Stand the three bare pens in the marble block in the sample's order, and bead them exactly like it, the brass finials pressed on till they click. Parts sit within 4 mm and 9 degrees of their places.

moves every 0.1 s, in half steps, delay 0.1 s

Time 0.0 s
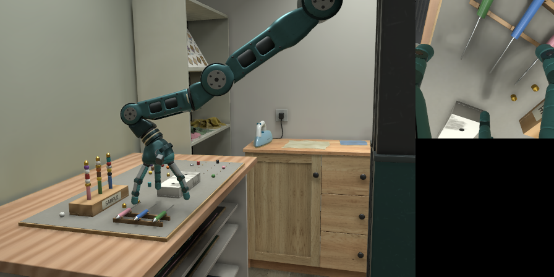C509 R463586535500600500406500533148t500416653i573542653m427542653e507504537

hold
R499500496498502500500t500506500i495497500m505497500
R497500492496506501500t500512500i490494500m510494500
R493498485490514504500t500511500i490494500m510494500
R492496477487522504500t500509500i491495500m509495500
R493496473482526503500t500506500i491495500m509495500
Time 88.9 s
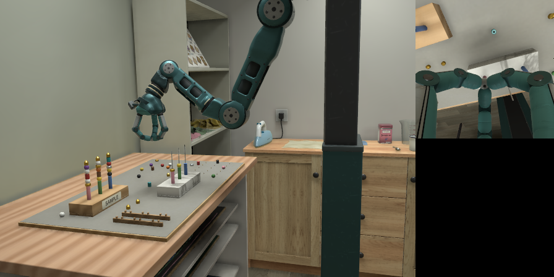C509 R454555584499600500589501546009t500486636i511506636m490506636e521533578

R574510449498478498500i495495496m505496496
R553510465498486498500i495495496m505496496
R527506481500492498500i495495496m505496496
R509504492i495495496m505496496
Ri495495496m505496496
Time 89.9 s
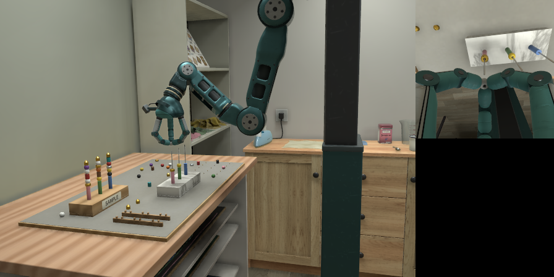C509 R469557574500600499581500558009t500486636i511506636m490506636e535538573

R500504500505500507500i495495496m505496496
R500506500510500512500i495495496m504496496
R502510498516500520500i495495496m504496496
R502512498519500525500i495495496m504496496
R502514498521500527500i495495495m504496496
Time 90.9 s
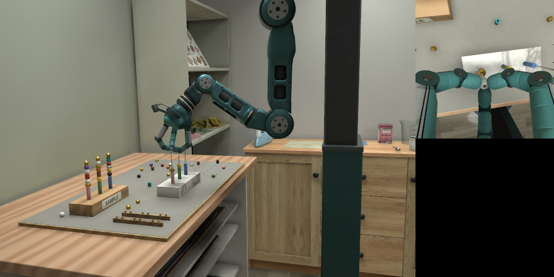C509 R468562575473594521580510559009t500486636i511506636m489506636e555541568

Ri495495495m504496496
Ri495495495m504496496
Ri495495496m504496497
Ri495495496m504496497
R500510500i495495496m504496497
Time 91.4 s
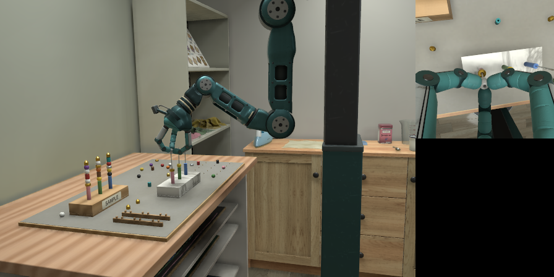C509 R468563575473594521580510559009t500486636i511506636m489506636e556541568

R500526500i495495496m504496497
R500544500i495495496m504496497
R500562500i495495496m504496497
R500560500i495495496m504496497
R500542500i495495496m504496497
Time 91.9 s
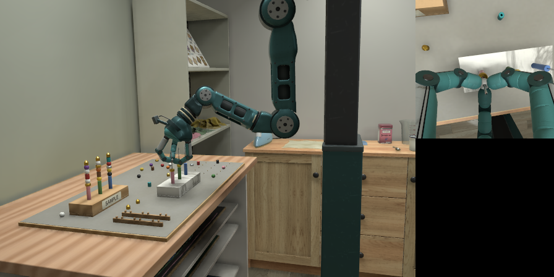C509 R468573575474594521580509559009t500486636i511506636m489506636e560540568

R498520500t500502499i498497498m502498499
Rt500499500i500500501m501500500
Ri501501500m499501500
Rt500498500i502501500m498501500
R500504500t500498500m497502501
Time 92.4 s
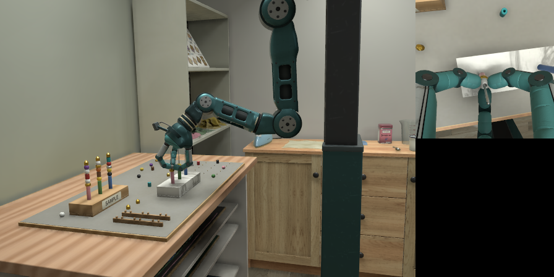C509 R468577575473594521580510559011t500485636i512507636m489506635e561540568

Rt500496500i503502500m496502501
Rt500494500i506503500m494503500
Rt500496500m495503500
hold
Rm498501501
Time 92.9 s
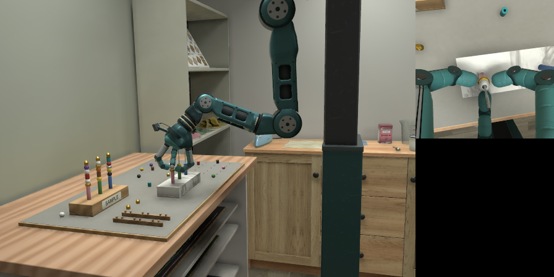C509 R468577575473594521580510559024t500479636i518510636m483510636e562540568

hold
hold
R500482500
R500462500
R500436500
R500420502
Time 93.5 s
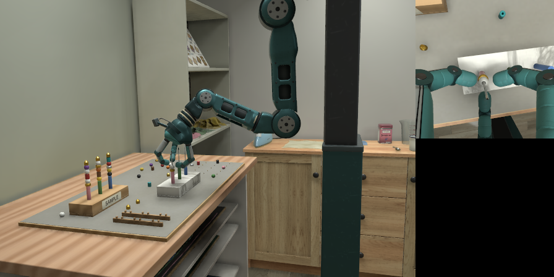C509 R468572575473594521580510560026t500479636i518511636m482511636e561540568

R500424514498506498500
R503442530495514495500
R507464554495524493500
R511482573492530491500
R512496583490534492500
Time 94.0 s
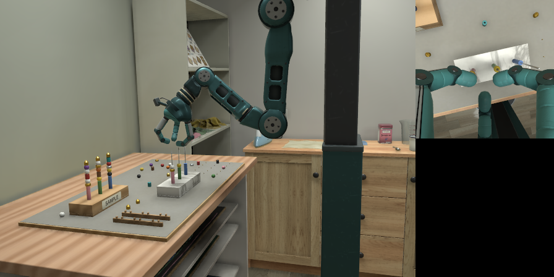C509 R470556583479596520587509549026t500479636i518511636m482511636e551541569

R513504587491536493500
R513510587491536493500
R513512587491534493500
R513516587491534493500
R513518589489534494500
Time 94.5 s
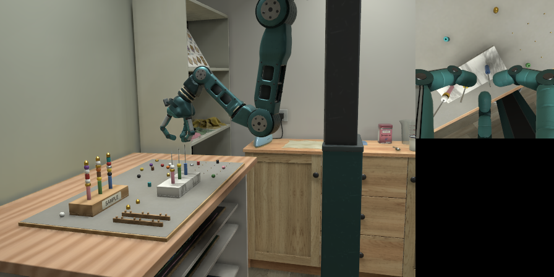C509 R474558606491598515598507518026t500479636i518511636m482511636e545540573

R514522593489536494500
R517524599489536496500
R517528601489534496500
R516530603489532496500
R516532605489532498500
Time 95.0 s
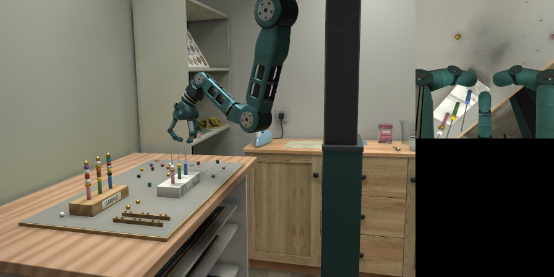C509 R478565632499600505599502485026t500479636i518511636m482511636e539538583

R516536605492530499500
R518540602498524500500
R517542601502520500500
R517544597502518500500
R514548595502518500500
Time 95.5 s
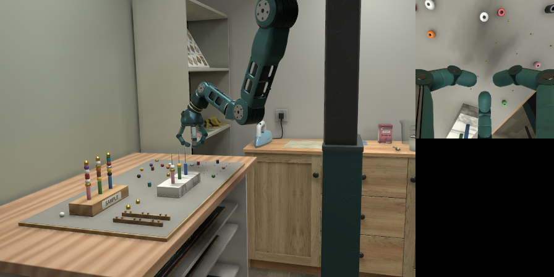C509 R483576659500600499592500462026t500479636i518511636m482511636e535533598

R513556589502516502500
R512560579502512502500
R509554551502508500500
R502540526
R499522508
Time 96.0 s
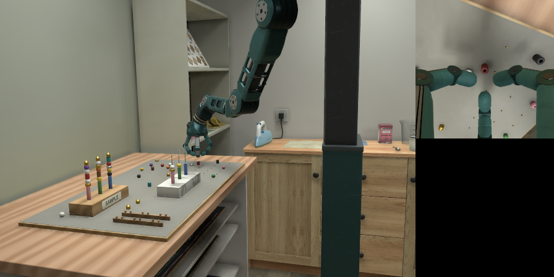C509 R486590679500600498587499451026t500479636i518511636m482511636e532526612

hold
hold
hold
hold
hold
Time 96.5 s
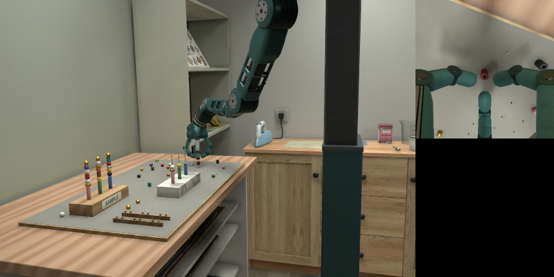C509 R486591679500600500587500451026t500479636i518511636m482511636e532525613

R498500498
R498500498
hold
hold
R500510502
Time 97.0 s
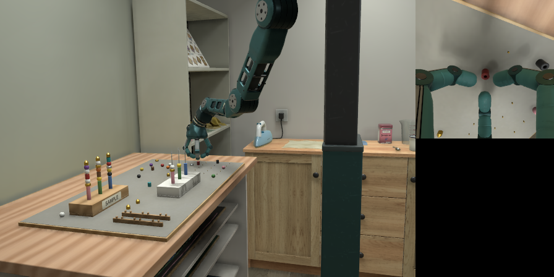C509 R486592679500600500587500451026t500479636i518511636m482511636e532525613

R502522502
R502528502502502500500
R500526502
R500522500
R500514500
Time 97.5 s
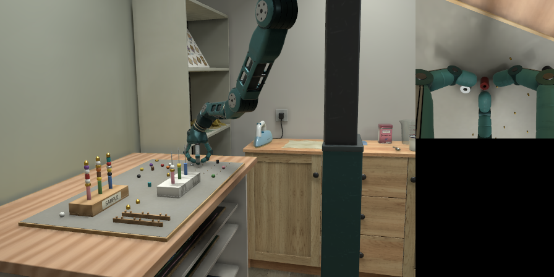C509 R486597680500600500587500451026t500479636i518511636m482511636e531524613

hold
hold
R500500500t500503500i498499500m502499500
Rt500505500i496498500m504497500
hold
Rt500504501i496498501m504497500
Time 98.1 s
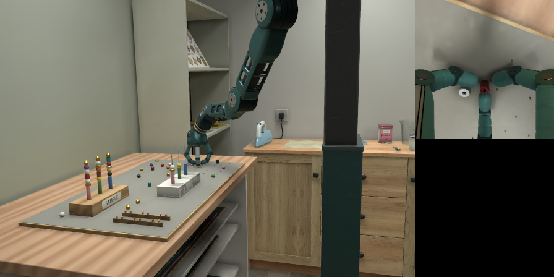C509 R486599680500600500587500451020t500483636i516509636m484509637e531524614

Rt500503501i496498501m504497500
Rt500504500i496498500m504497500
Rt500504500i495497500m504497500
Rt500505500i495497500m505497500
Rt500501499i497498498m502499498
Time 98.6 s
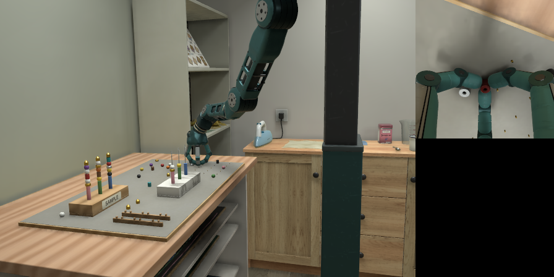C509 R486599680500600501587500451010t500487637i512507637m489507637e531524614

Rt500502497i495497495m505497495
Rt500504495i493496493m507496493
hold
hold
Rt500503498m506497496
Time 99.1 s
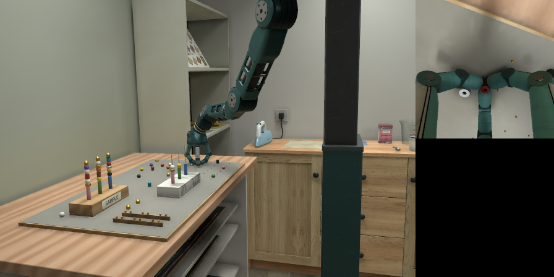C509 R486599680500600500587500451008t500488635i511506636m490506636e531524614

hold
hold
hold
hold
R502492500
R502482498500498500500
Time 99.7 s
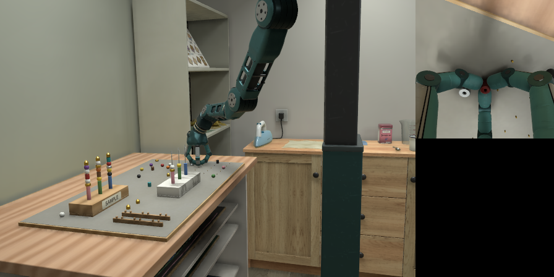C509 R486599680500600500587500451008t500488635i511506636m490506636e531524614

R498468490500494500500
R496454476500488500500
R491444449500480500500
R486440421498474500500
R486442407498470500500
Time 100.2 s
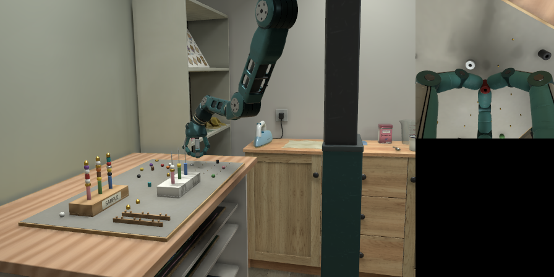C509 R485586669500600501593501463008t500488635i511506636m490506636e534530605

R485446401500468500500
R483452399500468498500
R483454399498468498500
R483456399496466501500
R482458398496466501500
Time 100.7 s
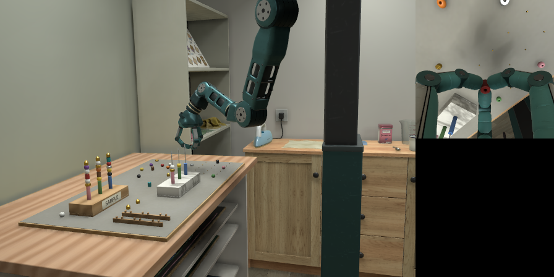C509 R481574646500600501599500489008t500488635i511506636m490506636e536535593

R482460396498466498500
R482462396498464498500
R482466394498464500500
R482468394498466500500
R480470394498468500500
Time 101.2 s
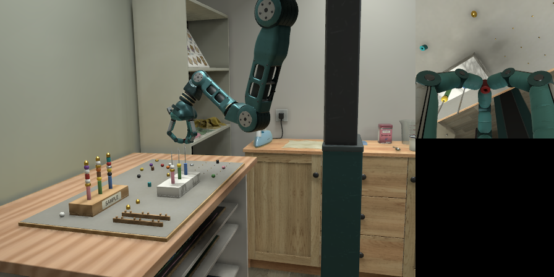C509 R476563618500600501598500521008t500488635i511506636m490506636e537537584

R479472392498468498500
R481476392498468498500
R481480392498470500500
R482488394498472500500
R485496399498476500500
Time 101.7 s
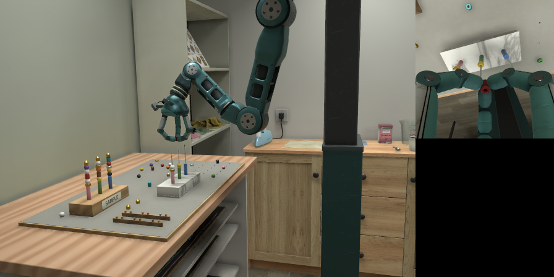C509 R471557589500600501588500548008t500488635i511506636m490506636e536538577

R487500423498482500500
R491504451498488500500
R496504478
R499502494
hold
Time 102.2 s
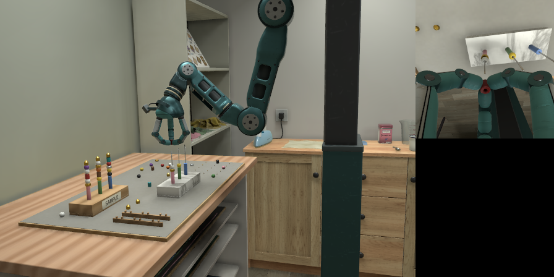C509 R469557574500600500581500558008t500488635i511506636m490506636e535538573

hold
R498510500
R496518501
R498524500
R498524500
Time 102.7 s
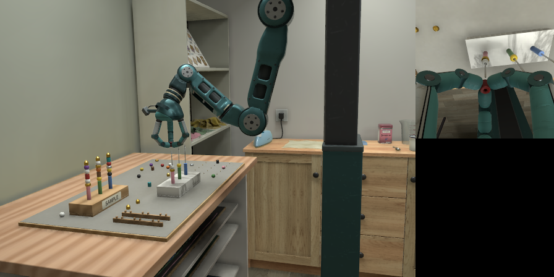C509 R468560574500600500581500558008t500488635i511506636m490506636e536539573

R500518500
R500512498
hold
R500502500
hold
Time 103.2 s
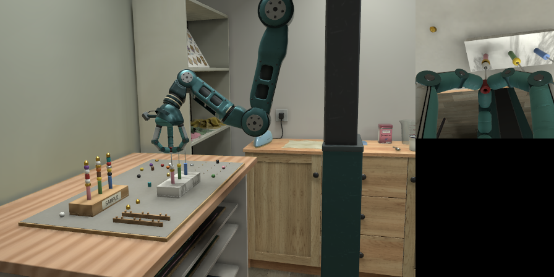C509 R468563574500600500581500558008t500488635i511506636m490506636e538539572

hold
R500512500
R500526500
R502540500
R502548500
R500540500
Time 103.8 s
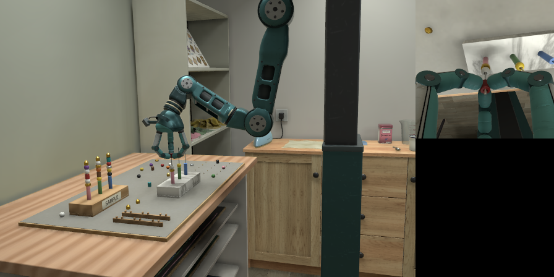C509 R468570574500600500581500558008t500488635i511506636m490506636e541539572

R498524502t500502499i495497497m505497497
R500510500t500501500i498499499m502499499
Rt500499500i501500500m499500500
Rt500499500m499501500
Rt500498499i501501499m498501499
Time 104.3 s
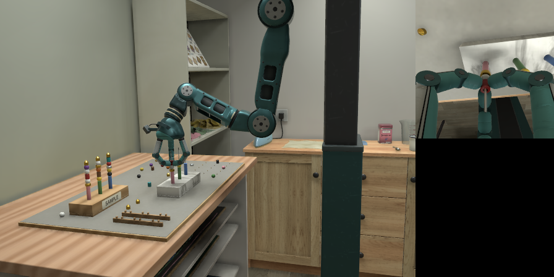C509 R468574574500600500581500558010t500487636i512507637m489506636e543540571

Rt500497499i502501499m498501499
Rt500494500i505503500m494503500
Rt500494501i505503501m494503501
hold
Ri502501500
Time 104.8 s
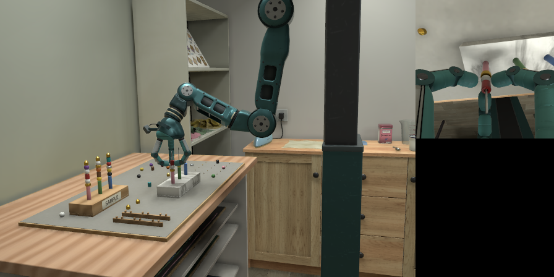C509 R468574574500600500581500558022t500480636i517510636m483510636e543540571

hold
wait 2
R500484500
R500466500
R498440500
R498424500
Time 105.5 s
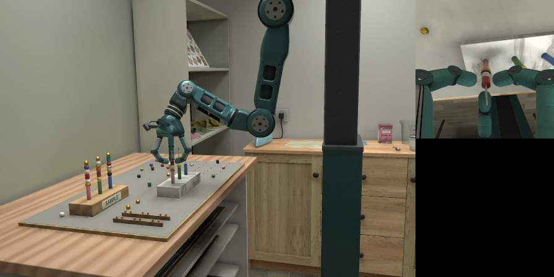C509 R468571574499600500581501558025t500479636i518510636m482510636e542540571

R500432500
R500454500
R500478500
hold
hold
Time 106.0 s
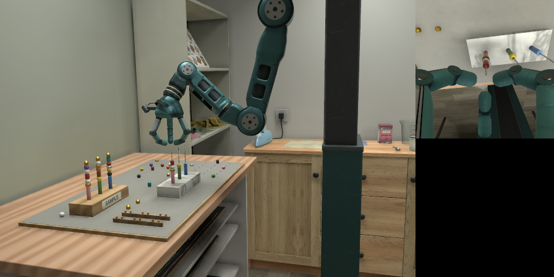C509 R468557574499600500581501558025t500479636i518510636m482510636e535538573

hold
B500500497
B500500491
B500500483
B500500475
R500498502 B500500469
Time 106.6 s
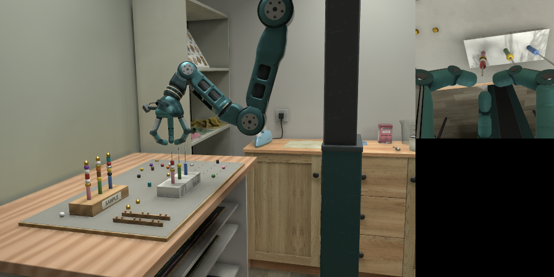C509 R468557576500600500583500556025t500479636i518510636m482510636e535538574

B500500463
R500500502 B500500457
B500500451
B500500445
B500500440
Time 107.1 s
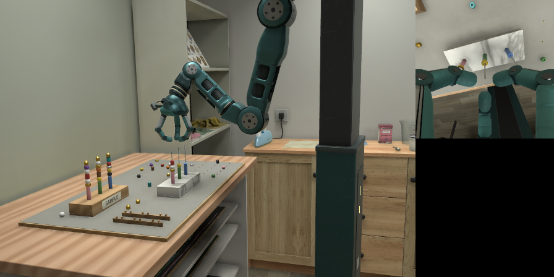C509 R472557592500600500590500544025t500479636i518510636m482510636e537538579

B500500436
R502500502 B500500431
B500500427
B500500424
B500500421
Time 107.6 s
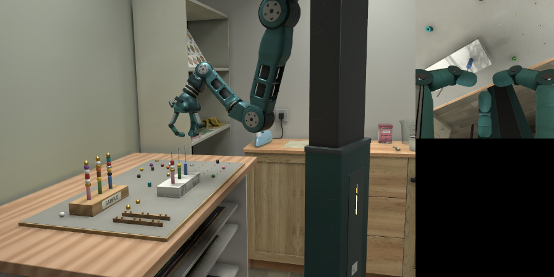C509 R482557616500600500598500520025t500479636i518510636m482510636e542538588

B500500418
B500500416
B500500415
B500500414
B500500413
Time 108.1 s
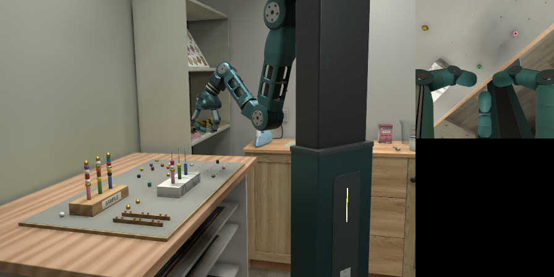C509 R505557643500600500599500487025t500479636i518510636m482510636e554538597

B500500414
B500500415
B500500417
B500500418
B500500421
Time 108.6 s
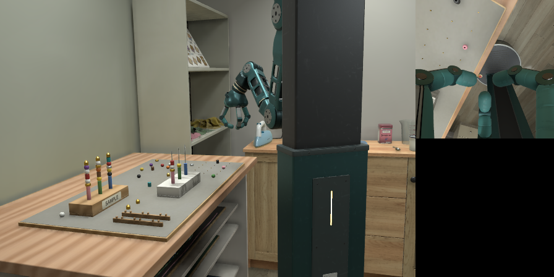C509 R531557659500600500591500459025t500479636i518510636m482510636e563538601

B500500424
B500500428
B500500433
B500500438
B500500442
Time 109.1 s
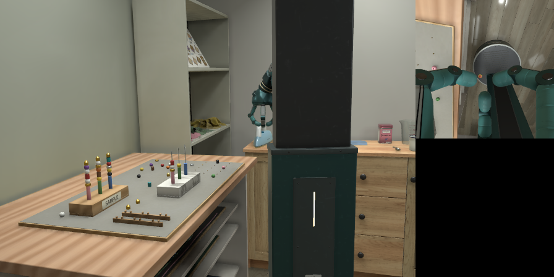C509 R559557667500600500577500436025t500479636i518510636m482510636e574538602

B500500447
B500500453
R498500500 B500500460
B500500466
B500500472
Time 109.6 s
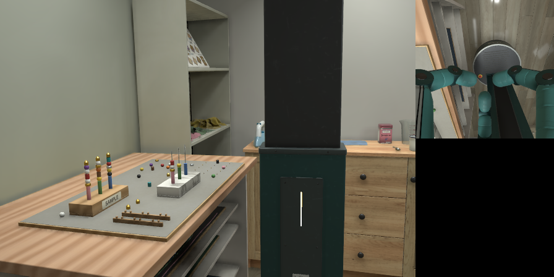C509 R579557668500600500563500423025t500479636i518510636m482510636e581538602

B500500479
B500500486
R498500500 B500500493
B504500498
B513500501
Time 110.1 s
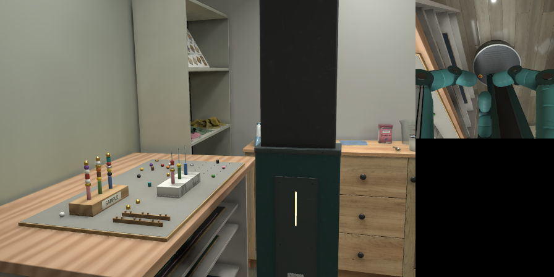C509 R586557667500600500558500418025t500479636i518510636m482510636e584538601

R500500502 B525500501
B538500501
B548500500
B557500500
B562500500
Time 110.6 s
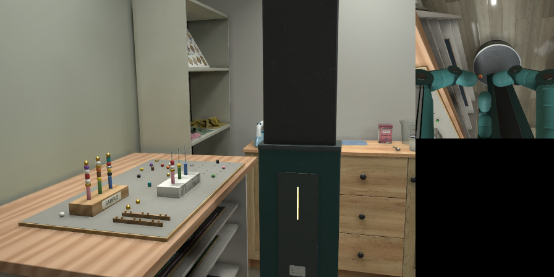C509 R590556681500600501558501418025t500479636i518510636m482510636e589538615

B565500501
B564500501
B561500500
B556500500
B548500500
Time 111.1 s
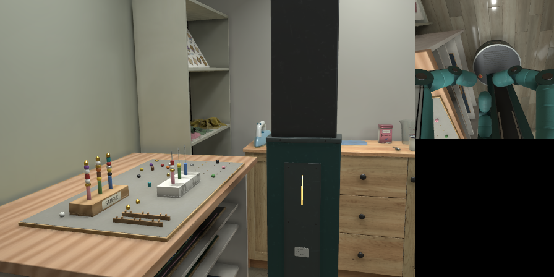C509 R602557717500600500558500418025t500479636i518510636m482510636e601538653

B538500500
B526500500
B514500500
B504500502
B499500507
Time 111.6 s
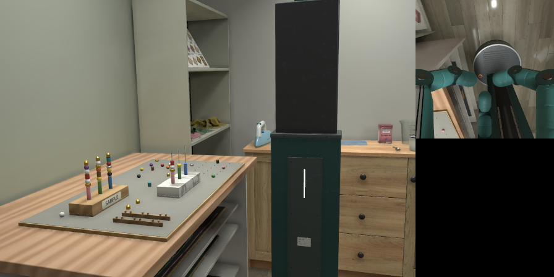C509 R606557732500600500558500418025t500479636i518510636m482510636e605538665

B499500514
B500500521
B500500528
B500500535
R498500500 B500500541
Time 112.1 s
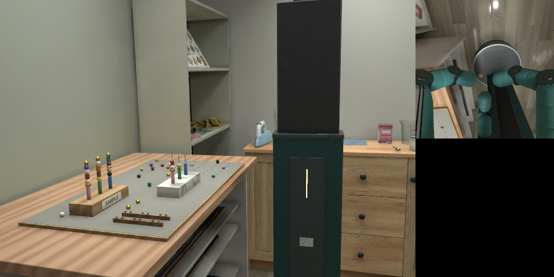C509 R599557732500600500564500423025t500479636i518510636m482510636e601538665

B500500547
B500500552
B500500558
B500500563
B500500567
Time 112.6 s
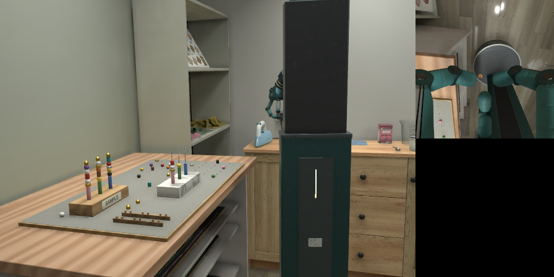C509 R581557731500600500576500434025t500479636i518510636m482510636e595538666

R498500500 B500500571
R498500498500498500500 B500500575
B500500578
B500500581
B500500583
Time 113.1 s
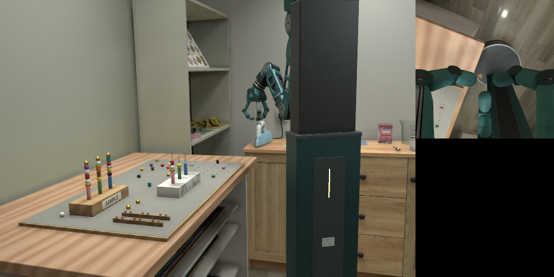C509 R550557722500600500592500460025t500479636i518510636m482510636e582538664

B500500585
B500500586
B500500587
B500500586
B500500585
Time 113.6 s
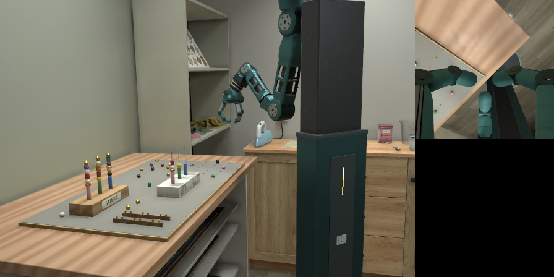C509 R522557703500600500600500491025t500479636i518510636m482510636e571538659

B500500584
B500500582
B500500580
B500500577
B500500574
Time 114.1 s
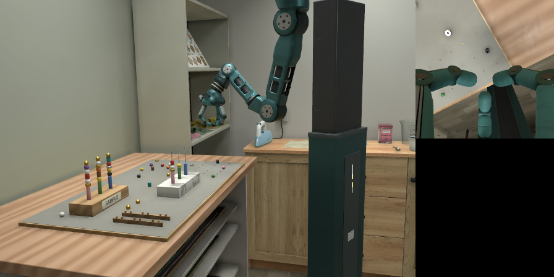C509 R504557681500600500598500519025t500479636i518510636m482510636e563538652

B500500569
B500500564
B500500560
R500500502 B500500555
B500500549
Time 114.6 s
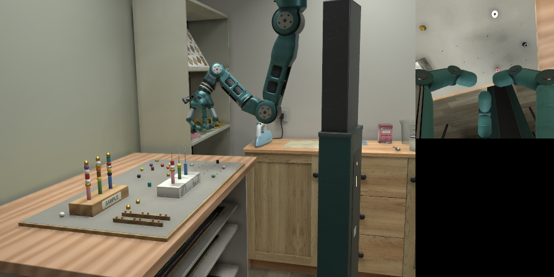C509 R493557656500600500590500543025t500479636i518510636m482510636e558538643

B500500543
B500500536
B500500530
B500500523
B500500517
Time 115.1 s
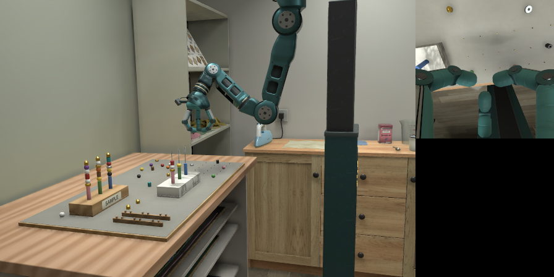C509 R489557641500600500583500556025t500479636i518510636m482510636e556538638

R500500502500502500500 B500500510
hold
hold
R489496506 B500500500
R474494513
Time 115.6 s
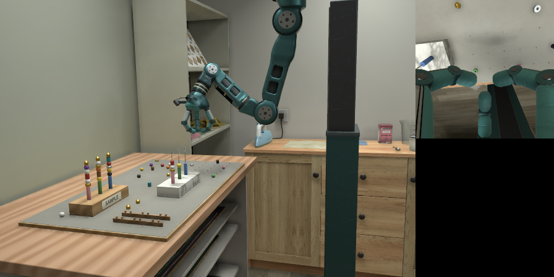C509 R489557637500600500581500558025t500479636i518510636m482510636e554538637

R449502523
R427516533
R413526539
R410534542
R412538542
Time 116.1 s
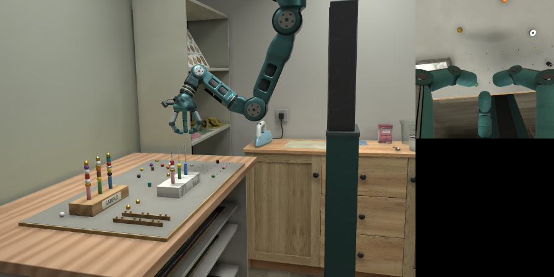C509 R472560645500600500581500558025t500479636i518510636m482510637e540533641

R413540539
R413542539
R413546539
R417548537
R427550533
